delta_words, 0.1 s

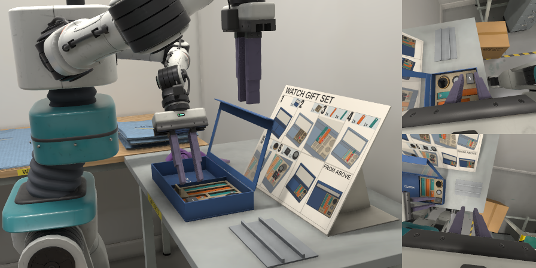R 84 133 843, 0 100 0, 32 0 -95, 26. L -39 354 1032, 16 87 -47, -94 0 -33, 32. Base. Camera 447, -1 23 97, 100 4 0

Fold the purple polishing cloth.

R right 0 L up 8 tipaway 0 B500500500
